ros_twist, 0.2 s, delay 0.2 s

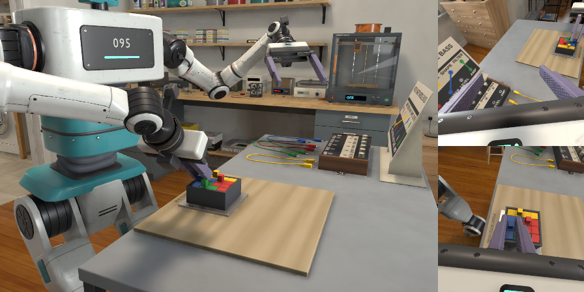R 378 20 73, -18 74 -65, 97 24 1, 19. L 400 447 254, 63 -54 -56, -68 -73 -6, 128. Base. Camera 855 -522 336, -60 76 -27, 78 62 1

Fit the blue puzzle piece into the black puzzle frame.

right_twist: {linear: {x: -0.025, y: -0.038, z: 0.150}, angular: {x: 0.00, y: 0.00, z: 0.00}}
right_gripper: {position: 0.059}
left_twist: {linear: {x: 0.000, y: 0.000, z: 0.000}, angular: {x: 0.00, y: 0.00, z: 0.00}}
left_gripper: {position: 0.128}
cmd_vel: {linear: {x: 0.000, y: 0.000}, angular: {z: 0.00}}
